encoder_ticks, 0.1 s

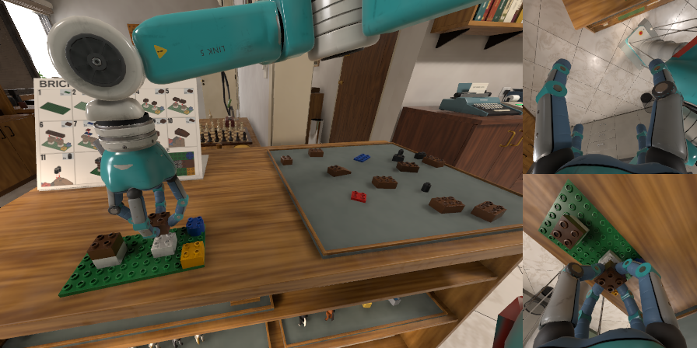R joints 81 29 -83 93 -97 78 12, 430 -49 898, 1 1 -100, -37 -93 -1, 25, tips 0 -18 123, 19 0 122, 0 20 122, -19 0 122. L joints 127 89 -80 108 -47 114 -35, 305 327 1307, -1 0 -100, 0 -100 0, 126, tips 0 73 123, 73 0 123, 0 -73 123, -73 0 123. Torso joints 477. Base. Head -35 28. Camera 151 -53 1099, 72 -51 -46, -58 -82 0
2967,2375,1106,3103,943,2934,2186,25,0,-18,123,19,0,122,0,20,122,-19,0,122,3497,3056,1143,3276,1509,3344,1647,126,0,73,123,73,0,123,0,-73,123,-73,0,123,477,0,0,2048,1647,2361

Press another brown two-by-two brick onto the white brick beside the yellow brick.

2965,2375,1104,3104,939,2931,2187,10,0,11,102,-19,0,92,0,-21,90,19,0,91,3497,3056,1143,3276,1510,3344,1647,126,0,73,123,73,0,123,0,-73,123,-73,0,123,477,0,0,2048,1648,2361
